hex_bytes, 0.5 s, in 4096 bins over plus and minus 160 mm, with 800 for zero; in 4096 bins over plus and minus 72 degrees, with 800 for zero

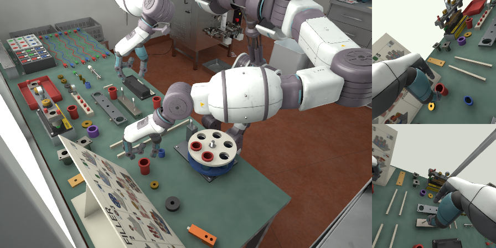R -186 484 814, 0 100 0, -95 0 -32, 27, tips 21 25 153, 22 92 155, 9 54 93. L -123 615 536, 0 100 -1, 99 0 16, 28, tips 22 -24 153, 22 -91 155, 9 -54 93. Base. Camera 710, 2 67 75, 100 -3 0

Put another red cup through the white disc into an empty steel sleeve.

800800800800800800C438008008008008008008008008007F4804988800800800BDE7FD8168008007F2800800800800800800800
